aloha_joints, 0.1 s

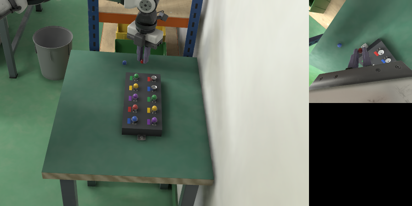R joints -49 99 93 73 80 90 108, 841 130 871, -1 0 -100, 74 -67 0, 12. Torso joints 551. Camera 577 -927 1701, 21 69 -69, 97 -22 8
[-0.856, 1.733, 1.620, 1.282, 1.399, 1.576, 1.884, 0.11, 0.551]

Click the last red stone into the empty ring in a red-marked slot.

[-0.758, 1.730, 1.626, 1.233, 1.400, 1.575, 1.835, 0.00, 0.551]
